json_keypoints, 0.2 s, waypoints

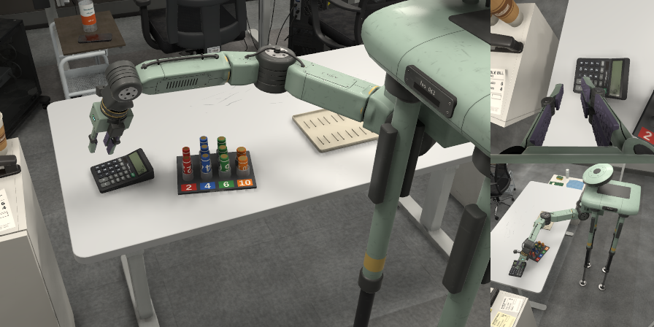R 605 643 149, 39 29 -88, 22 -95 -22, 31. Base. Camera -594 691 956, 75 -27 -61, -35 -94 -1
{"arm": {"points": [558.8, 608.2, 253.7, 599.7, 666.7, 154.0, 610.7, 618.3, 143.1]}, "base": [0.0, 0.0, 0.000]}

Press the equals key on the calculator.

{"arm": {"points": [547.2, 619.4, 293.7, 578.1, 681.8, 186.0, 598.7, 593.7, 179.1]}, "base": [-0.1, -0.2, 0.000]}
